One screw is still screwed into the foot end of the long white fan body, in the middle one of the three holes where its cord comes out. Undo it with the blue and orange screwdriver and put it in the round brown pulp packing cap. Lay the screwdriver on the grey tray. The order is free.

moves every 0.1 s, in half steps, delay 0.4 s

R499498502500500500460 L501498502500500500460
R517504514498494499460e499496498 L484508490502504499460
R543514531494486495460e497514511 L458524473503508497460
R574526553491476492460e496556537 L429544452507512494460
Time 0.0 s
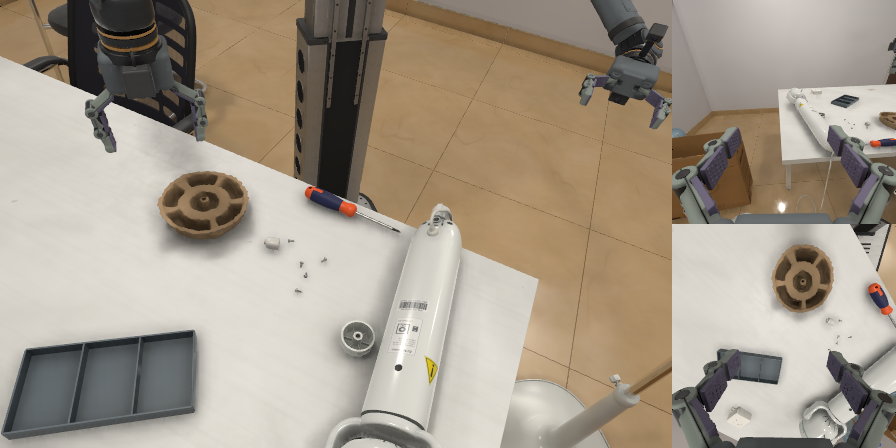C548 R446601379500600500595500533106e408503438 L633599420451508413413501549106e622552527

R597532567491470490500e498610571 L408556436510516491460
R610534574488466489500 L397560427512518490460
R615534576488466489500 L390560424512520490460
R619532577486466489500 L389560423512520490460
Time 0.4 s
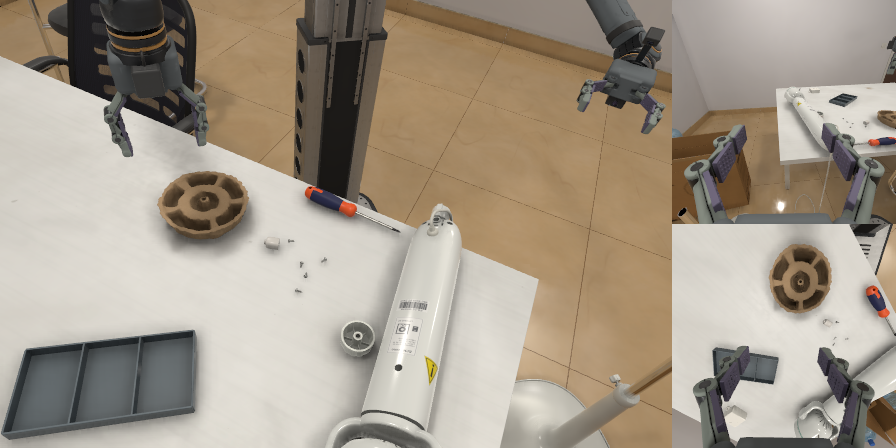C548 R450603381501600499593499537081e408503438 L630601418449509415414501551089e621553525

R621530576488468489500 L389562423512520490462
R622530578488468489500 L391564422512520490500
R620532579488466489500 L394566423512520490500
R620538579488464489500 L396570425514520490500
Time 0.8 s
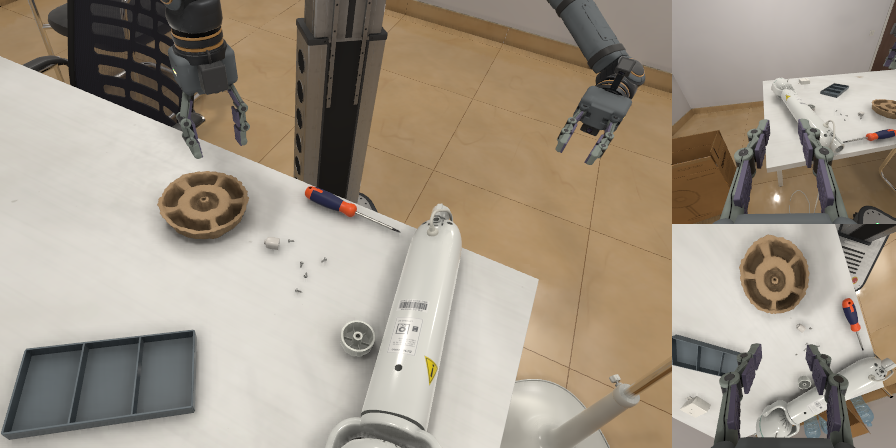C548 R467609393508599493584497553060e409523451 L613611406442516421420502560031e611562514

R617540578486462489500 L399574428514522490500
R609548572486460488500 L410574437514520490500
R599552564486458488500 L427568451512520490500
R575554549488462487500 L452550471510514491500
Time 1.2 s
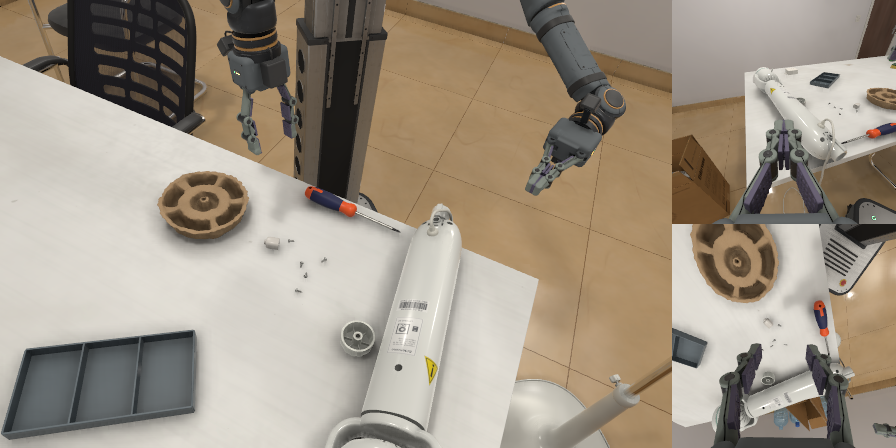C548 R486614405515598489572497569060e427550474 L595622392434524429427502568000e601567498

R550548533488466489500 L473528487
R524534518491476492500
R507518510
hold
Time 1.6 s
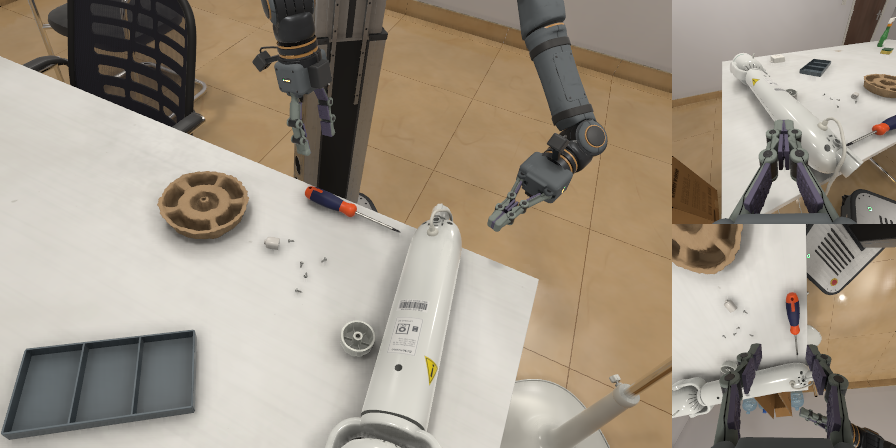C548 R504622416524596486555498584060e458560498 L581634382428531438435501576000e596564476

hold
L500498500
hold
hold
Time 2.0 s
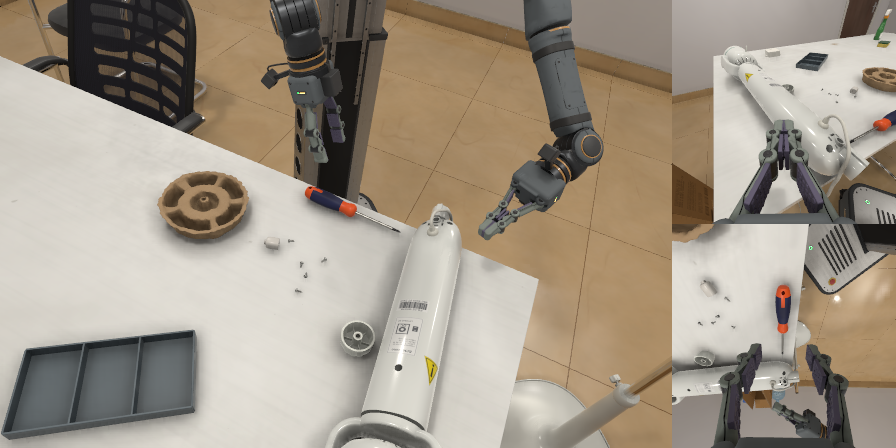C548 R508628419530594485544500590060e466559504 L579637381427534440437500577000e597560468

hold
hold
hold
L499496504
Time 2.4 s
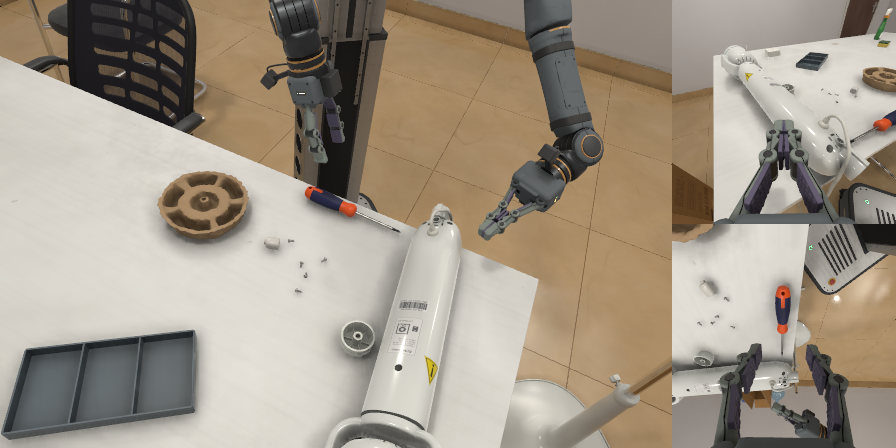C548 R508628419530594485543500590060e465559504 L579637381427534441437500577000e597560468

R499498502 L499494504
hold
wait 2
R501498502
hold
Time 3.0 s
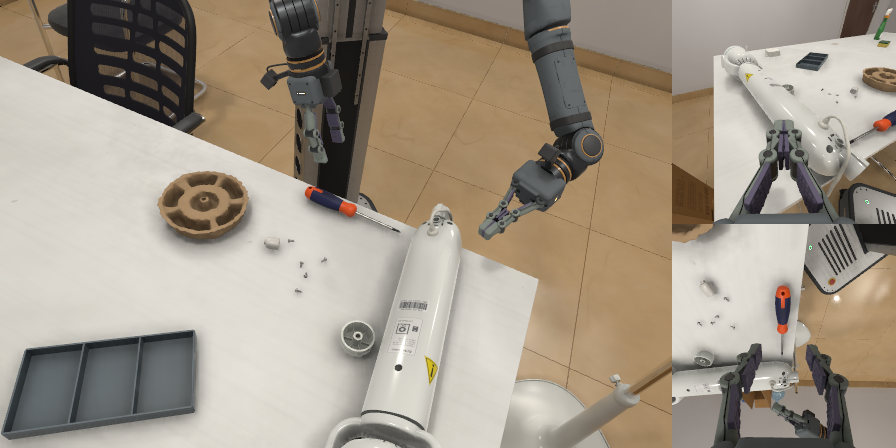C548 R508628419530594485544500590060e465559504 L579636381427534440437500577000e597560468

R501500502 L499500502
R501508502e498512499 L499508502e501508496
R499526502e498528499 L499524502e501524496
R499546502e497544497 L499544502e504534486
R499562502e499554496 L499560502e513526459
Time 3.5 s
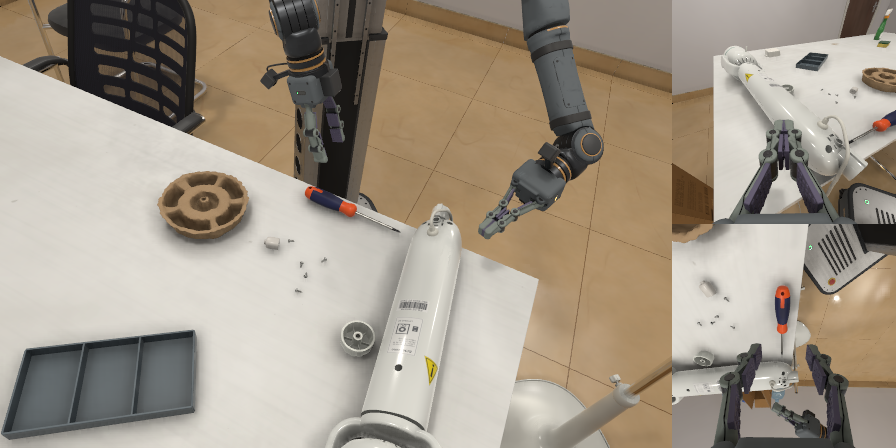C548 R508628420530594485544500590060e465559504 L579636381427534440437500577000e596561469

R500560500e499554498 L500560500e511532466
R500556500e499554498 L500556500e506540479
R500550500e498554501 L500550500e500554500
R499548504e498554501 L499548502e498558507
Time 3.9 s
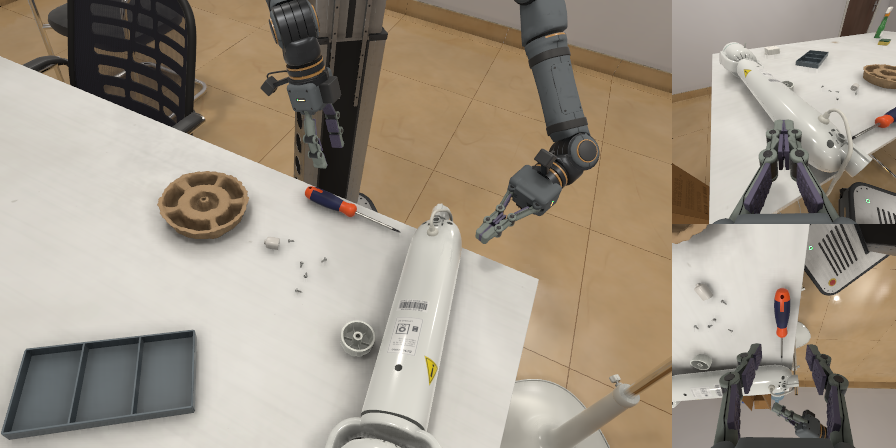C548 R508633420530594485543500590060e465562504 L579641381427534441437500577000e597563468

R499540504e498552501 L499540504e492572528
Re499540502 Le490558530
hold
hold
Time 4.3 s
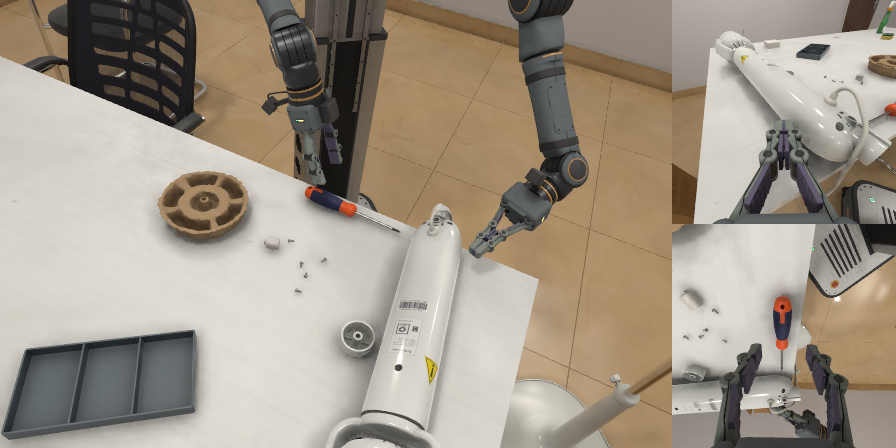C548 R508642419530594485544500590060e465571503 L579651381427534440437500577000e598570465

L499498502
hold
hold
R503522497
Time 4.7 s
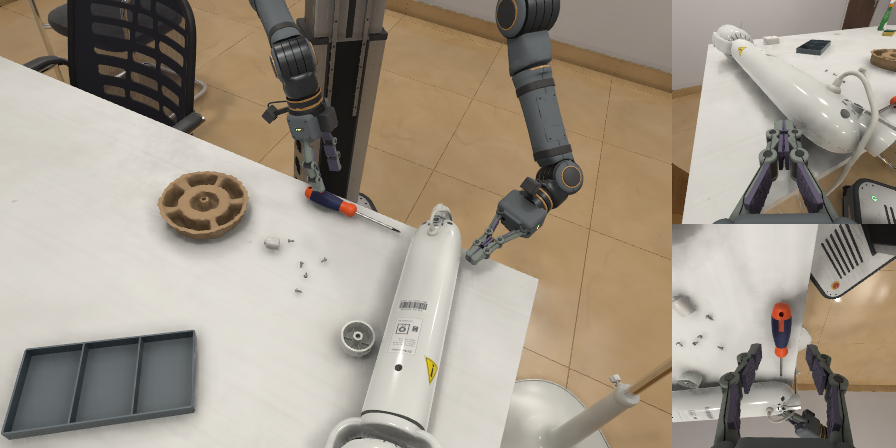C548 R508646420530594485544500590060e465578504 L579655381427534441437500578000e596579469

R507544494499500498500
R508564493
R508566493
R507556496
R506544498
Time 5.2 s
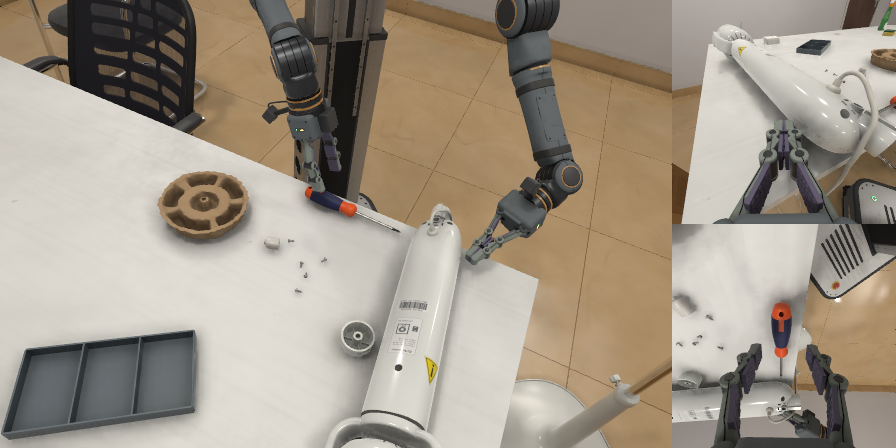C548 R508647420530594485544500590060e465578504 L579655381427534440437500577000e596579469

R502526499
hold
hold
R499500502500500500460
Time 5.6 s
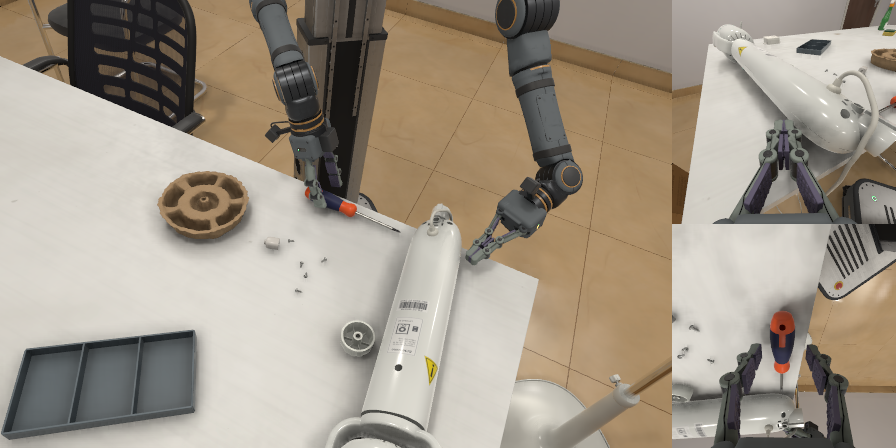C548 R510657418531594485543500590060e467580500 L579655381427534440437500577000e596579469

R501500502500500500460
R501500502500500500460
R501498502500500500460
R499498502500500500461
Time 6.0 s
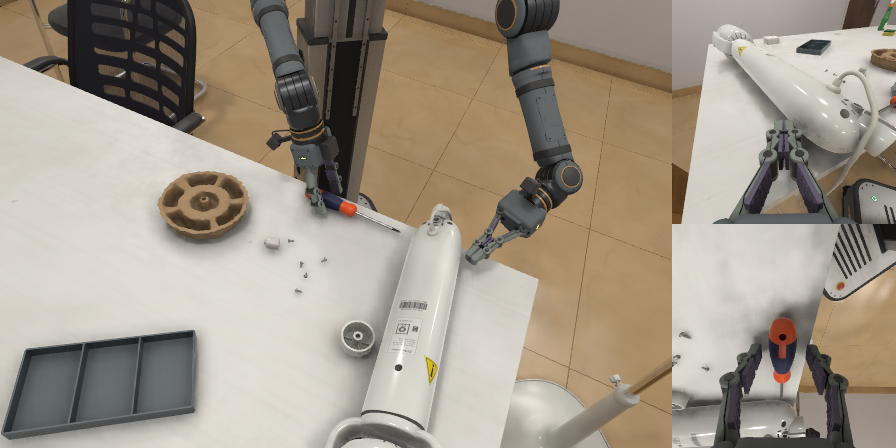C548 R510661418531594485544500590060e468580499 L579655381427534440437500577000e596579469

hold
hold
hold
R500498500
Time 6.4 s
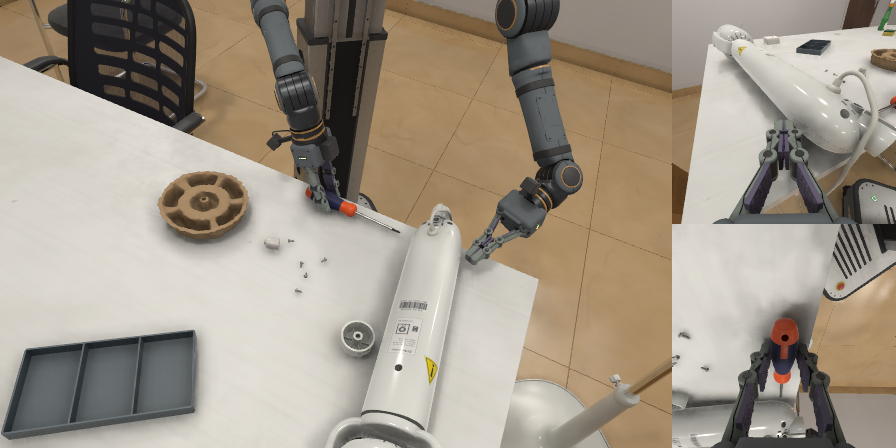C548 R510661418531594485544500590031e468581499 L579655381427534440437500577000e596579469

hold
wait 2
R502464499506506498500
R506428498514512498500
R512390490520518496500
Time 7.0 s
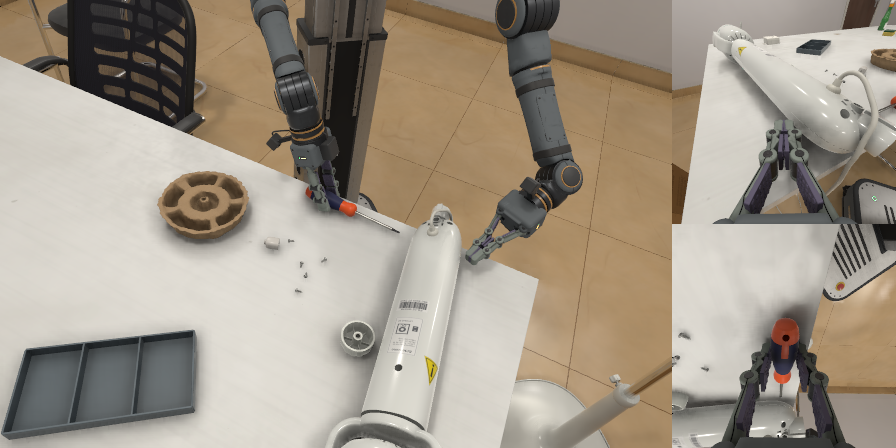C548 R510661418531594485544500590031e468581499 L579655381427534440437500577000e596579469

R520374482524520495500 L497498503
R530368468523520493500 L486496508
R539370455524518495500 L469496516
R549380439524518495500 L456494521500502500500
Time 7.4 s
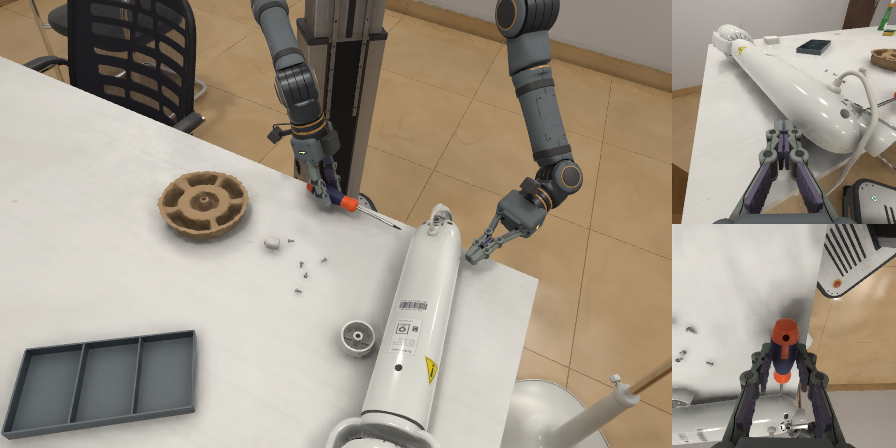C548 R511655418531594488547496588031e468580499 L579655381427534440437500577000e596579469

R557392425524518495500 L449496524
R565412410524520495500 L444496523
R570432398523520493500 L444498521
R573456388521520494500 L442498522
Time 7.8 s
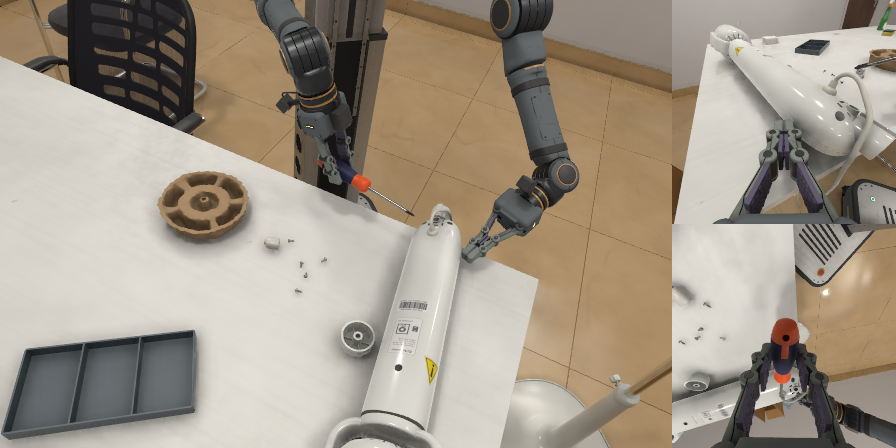C548 R515634412533594496556484581031e471583494 L577655382427534441437500578000e595581472

R573476382521518494500 L444498521
R573496380519518494500 L442498522
R573512382519518494500 L442498524
R574526386521522494500 L442498524
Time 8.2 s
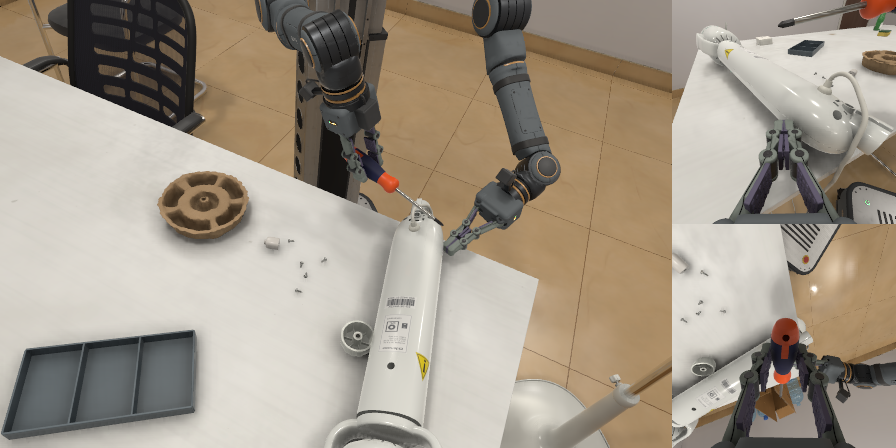C548 R526621398535593505564472572031e482589473 L568654386427535441437500578000e589585479

R572534393523522493500 L450494521
R561530417521522494500 L479476515495504497500
R546522444517520495500 L510454505489506493500
R528510475511514497500 L531440499481514485500
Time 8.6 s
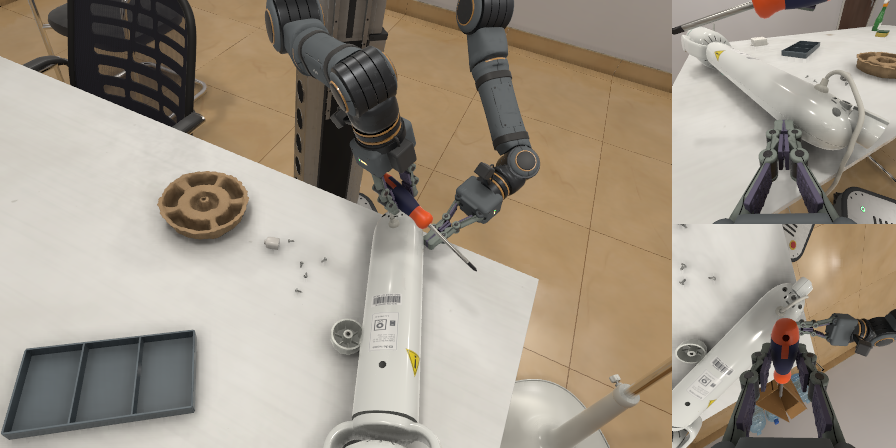C548 R538621378539591514569462561031e489586449 L559655389427535441437500578000e582587485

L535438498475520478540
L533440492469524474540
L531442484467526472540
R498500501 L532444474466526470540
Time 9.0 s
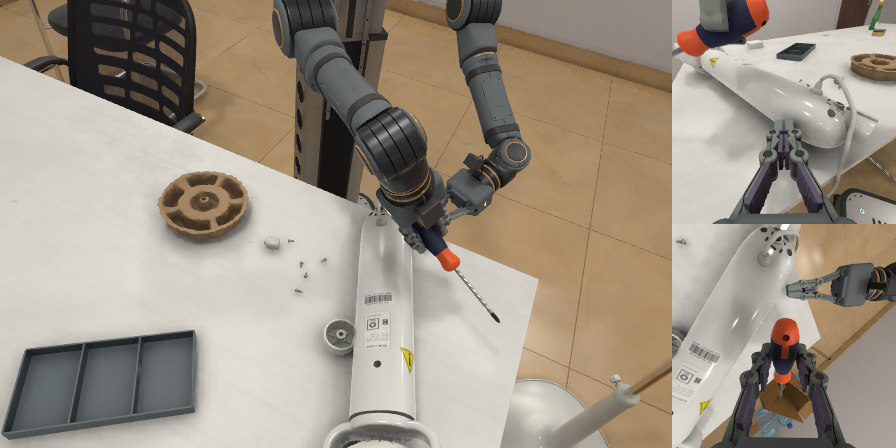C548 R548625365543588521574453547031e495577430 L556651390427535441439504579000e578588490

L531444464464526471540
L529446458464526471530
L529446452464526471500
L527448450466524470500
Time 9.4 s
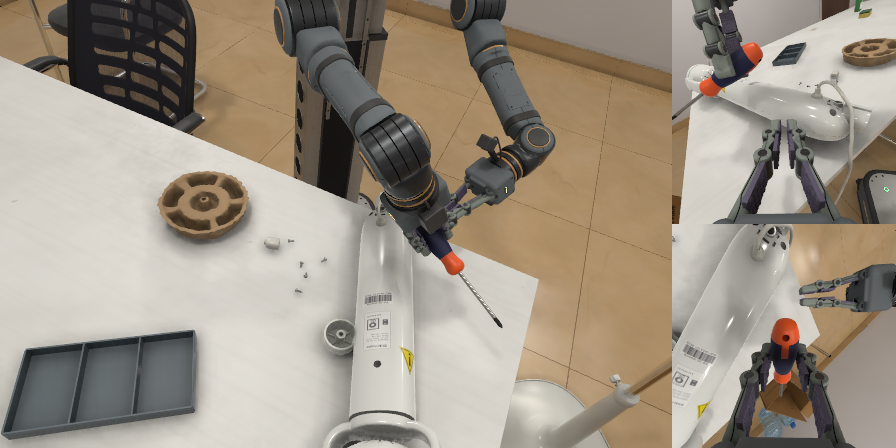C548 R549626364544587521575451545031e495576428 L561641389425536445451525584013e580588492

L526450448466524470500
L522454448466524470500
L520458448466524470500
L514464450466524470500
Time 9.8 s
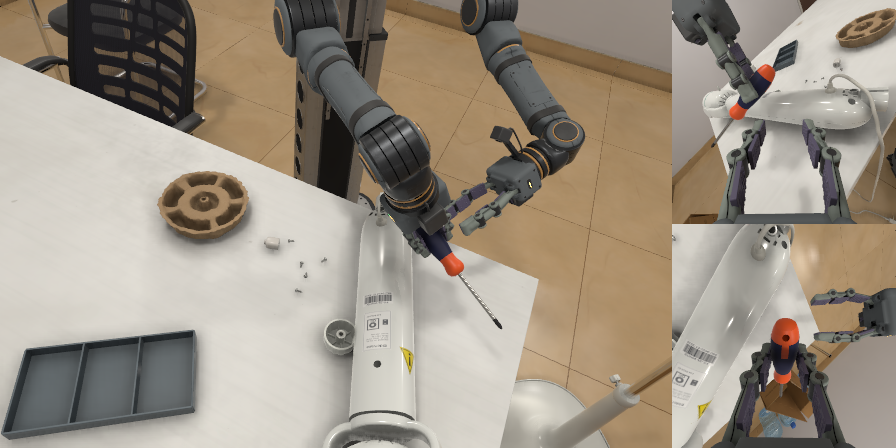C548 R549626364544587521575451545031e495576428 L566633382423538449470549582050e584587486

L511470453466526470500
L504476459466526470500
L500482466466524470500
L495490476471520473500
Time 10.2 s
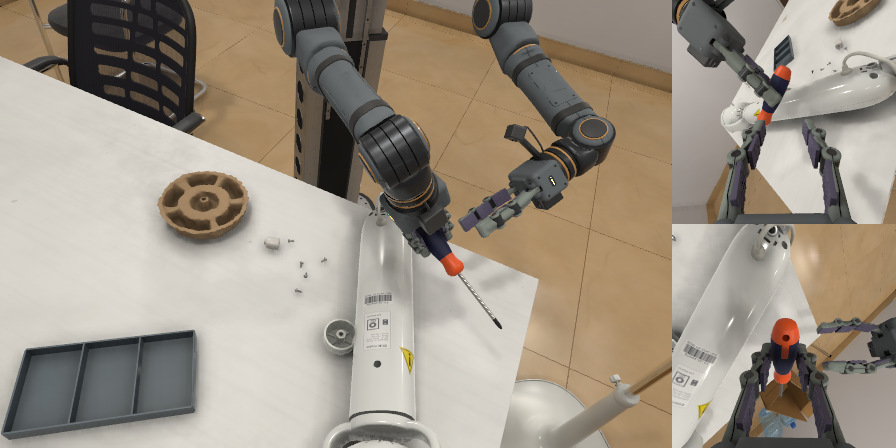C548 R549626364544587521575451545031e495576428 L570626373423542452491567574050e588584477

L493496485477516478500
L494500493485512486500
hold
L498498501
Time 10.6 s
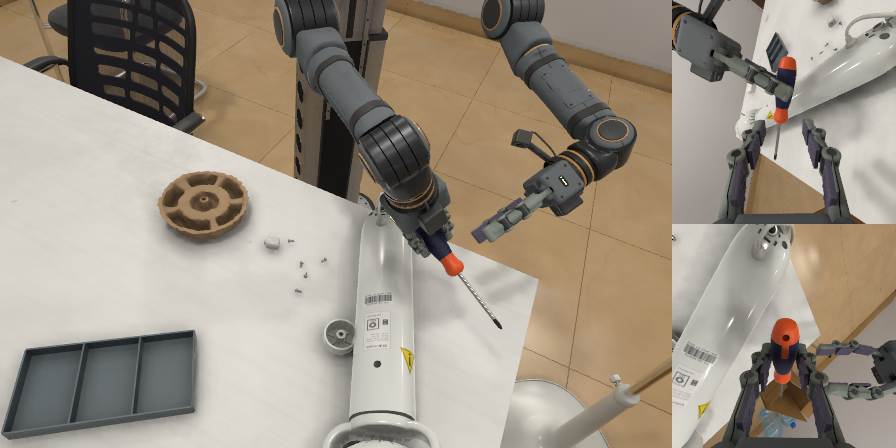C548 R549626364544587521575451545031e495576428 L571622366423546455512579559050e589581469

hold
hold
L484508494
L466518485
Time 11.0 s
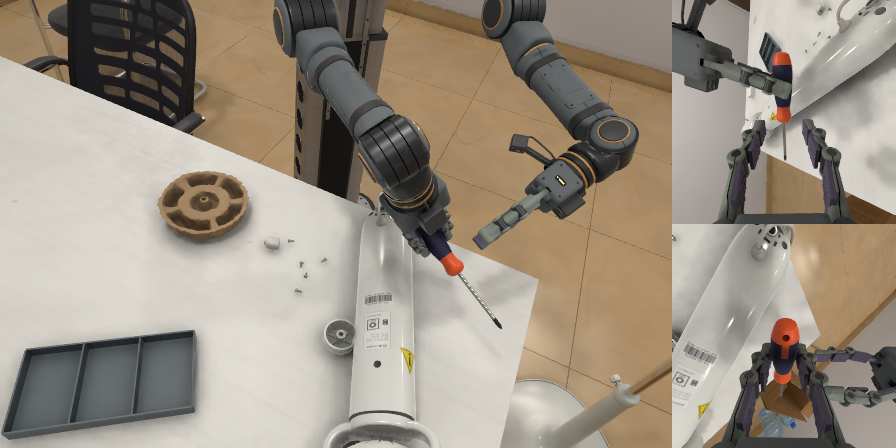C548 R549626364544587521575451545031e495576428 L570622364424548456523583551050e589579466

L451528477
L446530472
L446530474
L451526477
L468516484
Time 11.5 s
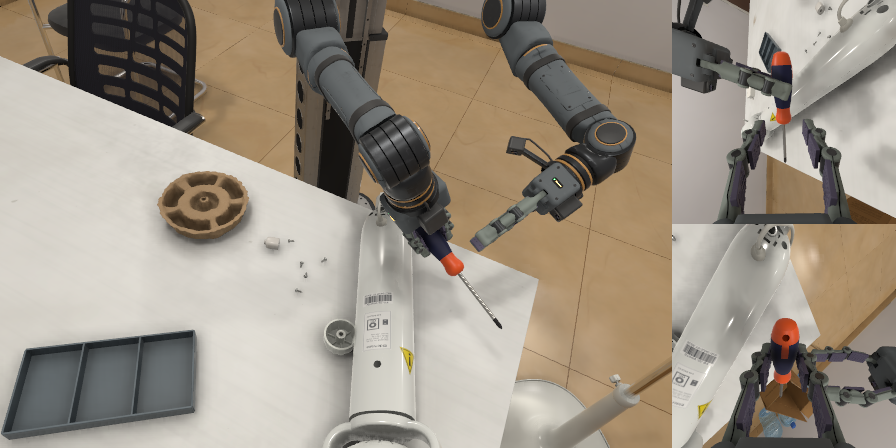C548 R549626364544587521575451545031e495576428 L569624363424548456523583551050e588579465

L483506493
hold
L499498502500498500460
L501498504500498500460
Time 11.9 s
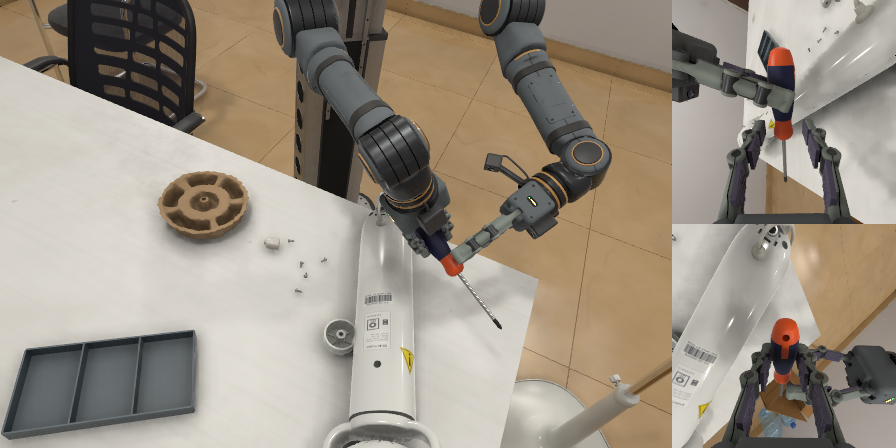C548 R549626364544587521575451545031e495576428 L560629359424548456523583552050e585575459

L501498504500500500460
L501498504500500500460
L499496504500500500464
L499498504
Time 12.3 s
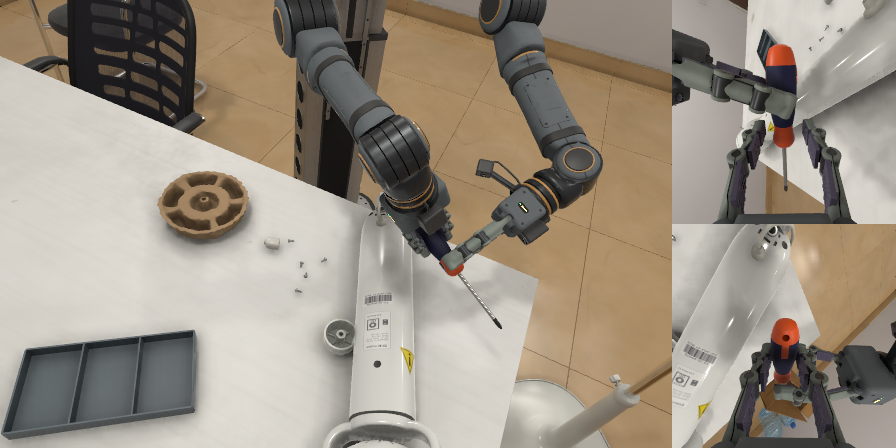C548 R549626364544587521575451545031e495576428 L558630357424548456523583552050e584574457

hold
hold
hold
R501496502
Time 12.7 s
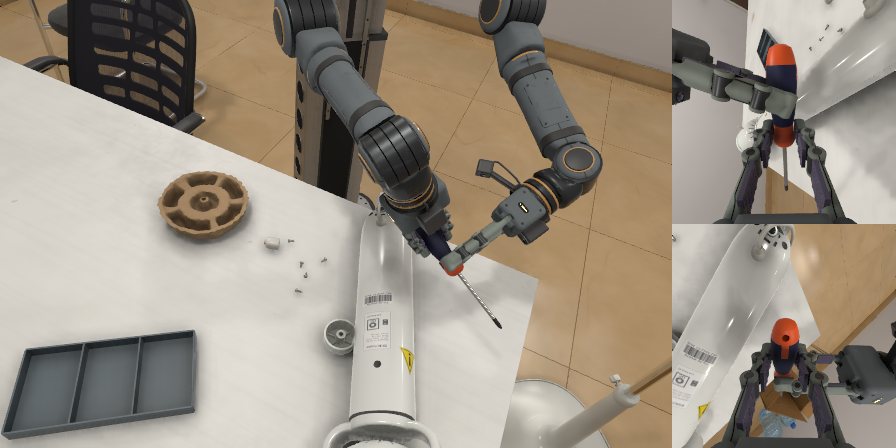C548 R549626364544587521575451545031e495576428 L558630357424548456522583552027e584574458

hold
hold
R501496502498502501517
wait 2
R499498504500500500500
hold
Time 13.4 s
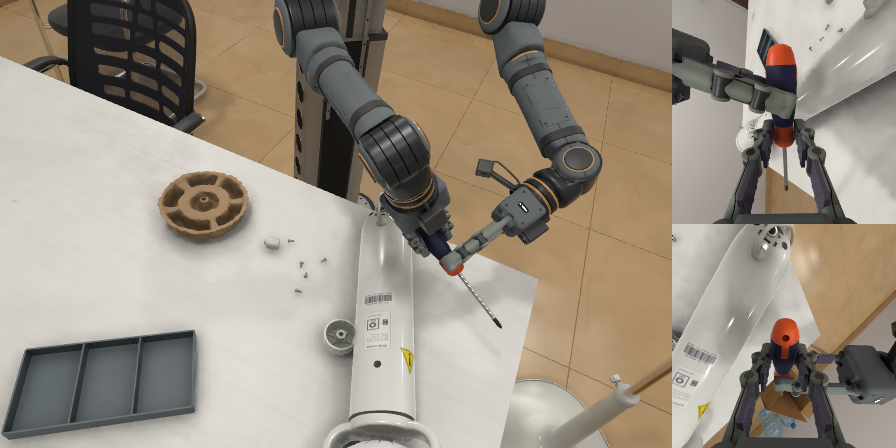C548 R549626364544587521575452545031e495576429 L558630357425548455522583552027e584575458

hold
R500498500495502497500 L501496502503498503500
R499496498487508491500 L501496502513492509500
R501494496477514486500 L501496502523486514500
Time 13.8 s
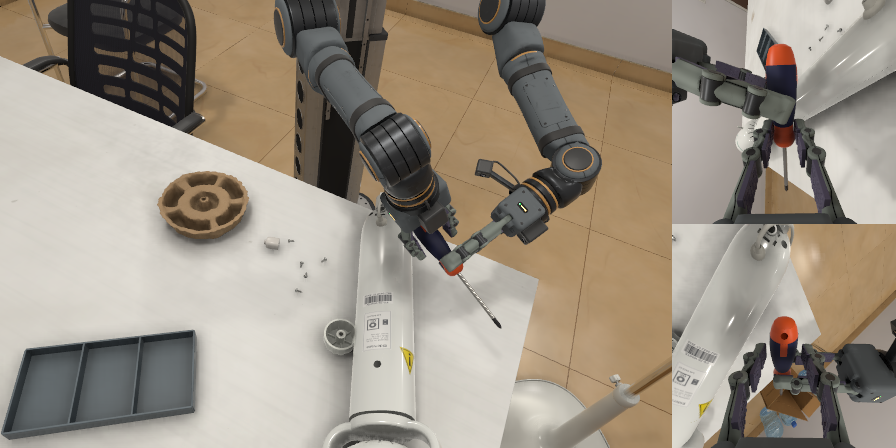C548 R549626364544588520575452545048e495576429 L558631357425548456522583552027e584575458

R501494496470520482500 L499496502530480518500
R500492494466522479500 L499496502533478519500
R500490494465522479500 L499496502535478519500
R500490492465522479500 L501496504535478521500
R502490491465522479500 L501496502535478521500
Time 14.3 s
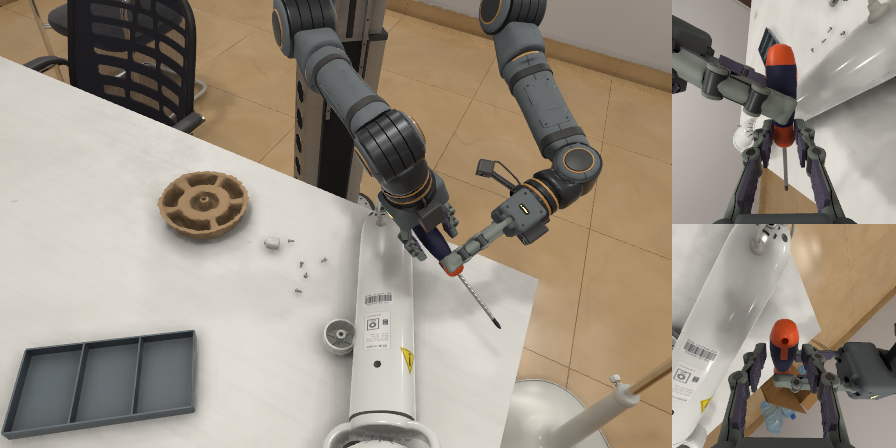C548 R549626363547587514575452545048e494579432 L558631357424548456518580557027e584574457

R502490491466522479500 L501498504533478519500
R500490494470520482500 L499496502530480518500
R499490496477516486500 L499496504523486514500
L499496502513492509500
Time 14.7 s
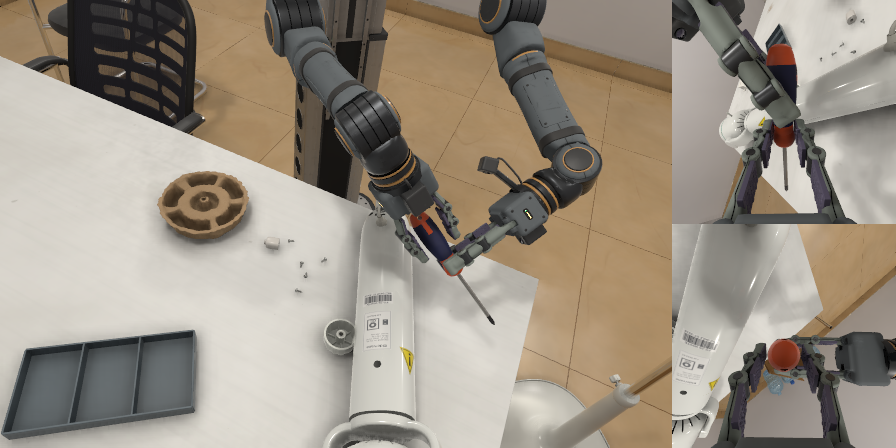C548 R550624362557582492575452545048e490584444 L558630357424548456501569573027e584574457

hold
hold
R501498502500500500460
R501498502500500500460
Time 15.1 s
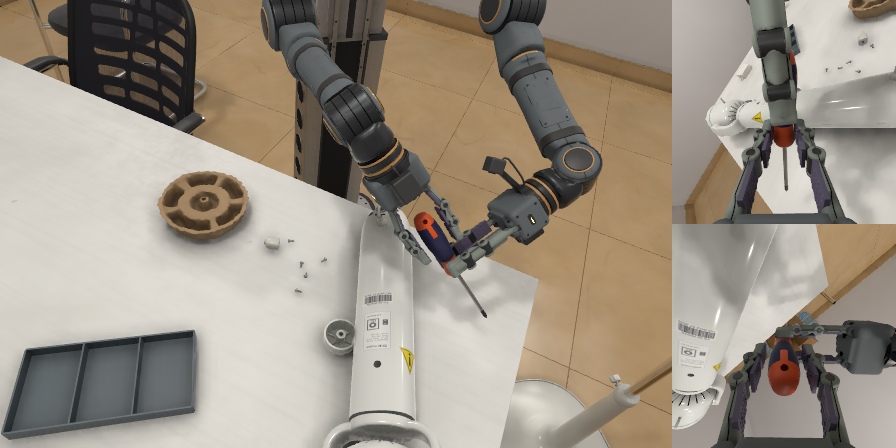C548 R550623360563572471575452545048e487587454 L558630357424548456486554583027e584574457

R499498502500500500460
R499498502498500501460
hold
hold
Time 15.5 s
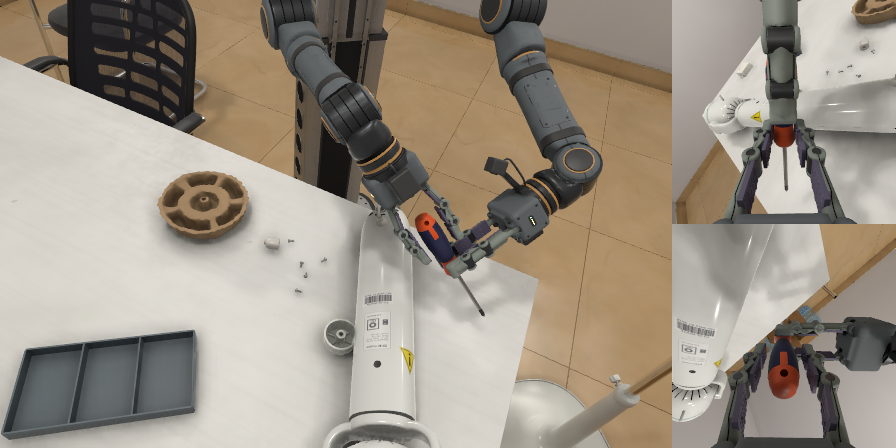C548 R550623360564570469575452544048e487588455 L558630357424548456484552584027e584574457

R501498502
hold
hold
hold
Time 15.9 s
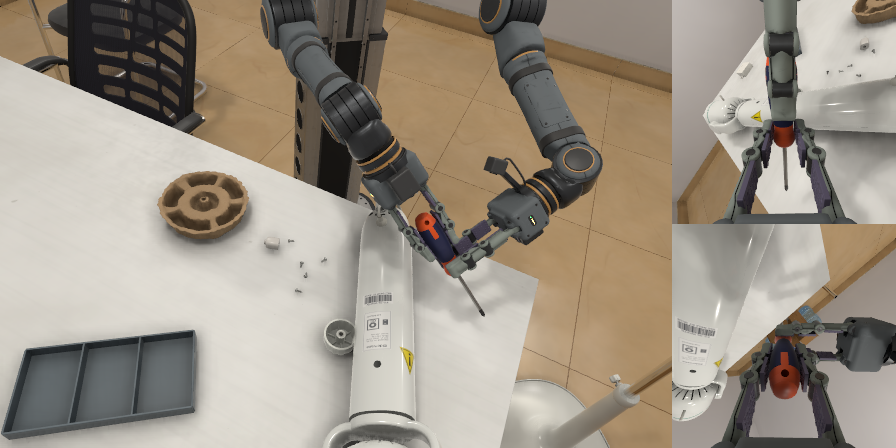C548 R550623360564570468576452545031e487588455 L558630357424548455484552584027e584574457

L499496504500500500523
hold
hold
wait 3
L516488510
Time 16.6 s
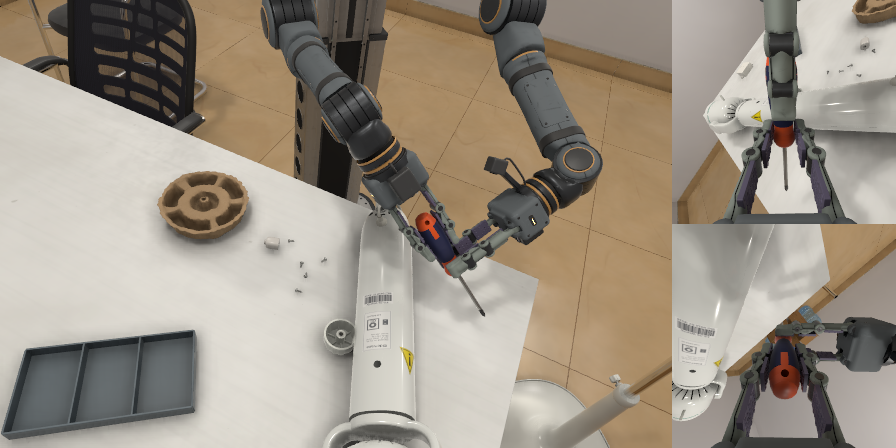C548 R550623360564570468575452545030e487588455 L558630357425548455484552584027e584574457

L542472527
R486488508503498503500 L565458541
R463474522507496510500 L570452546
R438456544511492517500 L557460537
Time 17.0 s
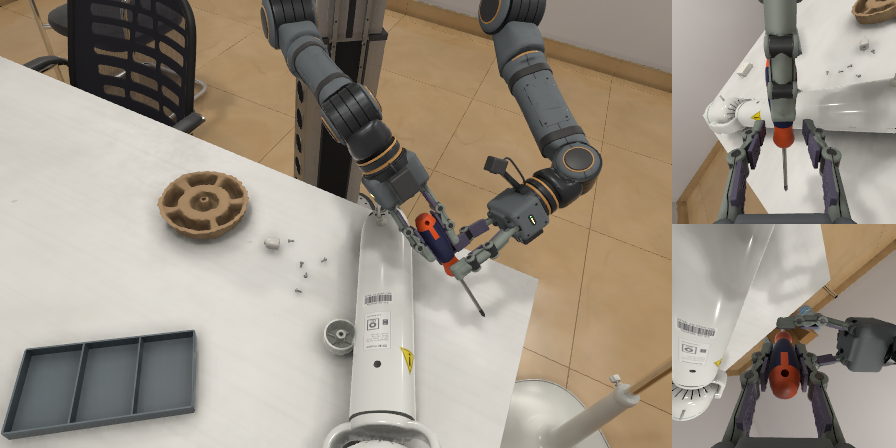C548 R550623360564570468575452545030e487588455 L558630357424548455484552584050e584574458

R420440568513492521500 L532476524
R414432588513492521500
R414428603512492519500
R419430612511492517500 L499496502
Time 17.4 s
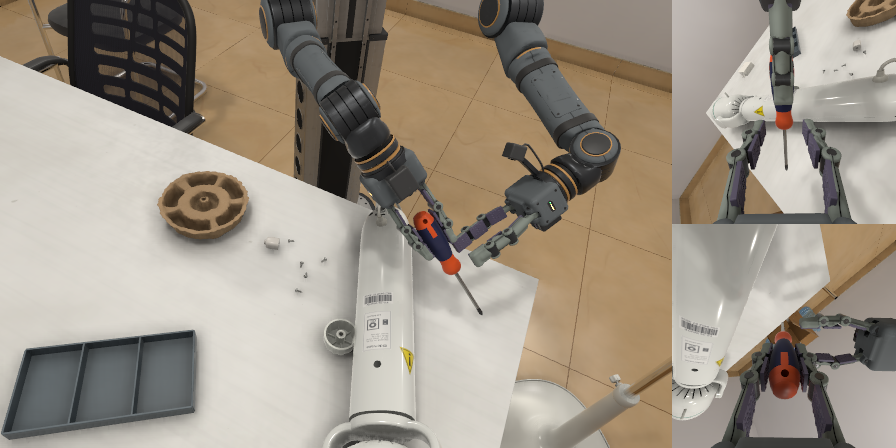C548 R548622361563572470576453545030e486588455 L566625362425548455484552584050e587578464

R420432616511492517500
R425440620512492519500
R427450626515490523500
R443476615515490523500
